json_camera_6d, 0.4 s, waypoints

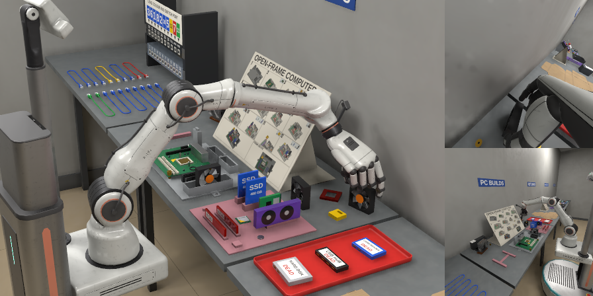R 432 115 2129, 19 80 56, 66 32 -68, 64, tips 22 8 176, 21 125 178, 9 62 106, -14 58 94, -30 56 85. Base. Camera 1888, 0 -91 -42
{"arm": {"position": [0.432, 0.115, 2.129], "rotation": [0.725, -0.504, 0.470, 0.662, 0.319, -0.679], "gripper": 0.064, "thumb": [0.022, 0.008, 0.176], "index": [0.021, 0.125, 0.178], "middle": [0.009, 0.062, 0.106], "ring": [-0.014, 0.058, 0.094], "little": [-0.030, 0.056, 0.085]}, "base": [0.000, 0.000, 0.000]}

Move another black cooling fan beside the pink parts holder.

{"arm": {"position": [0.432, 0.121, 2.131], "rotation": [0.725, -0.504, 0.469, 0.661, 0.318, -0.680], "gripper": 0.063, "thumb": [0.022, 0.011, 0.176], "index": [0.021, 0.124, 0.178], "middle": [0.008, 0.062, 0.105], "ring": [-0.014, 0.058, 0.093], "little": [-0.030, 0.056, 0.085]}, "base": [0.000, 0.000, 0.000]}
